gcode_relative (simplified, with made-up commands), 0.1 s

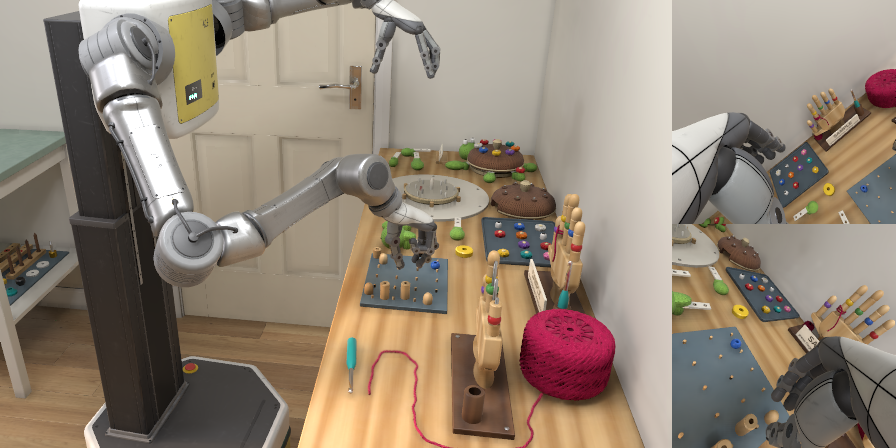R 614 -142 106, 0 0 -100, 84 55 0, 22, tips 15 32 134, 26 70 136, 7 70 136, -11 44 71. L 556 86 440, 0 0 -100, -100 0 0, 104, tips 9 10 133, 25 -112 135, 6 -113 135, -11 -113 131. Base. Camera 720 -1289 731, -20 88 -43, 98 22 0

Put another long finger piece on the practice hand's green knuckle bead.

T1 G91 G1 X-1.6 Y2.6 Z-6.5 A-0.1 B0.1 C0.3 S22.0
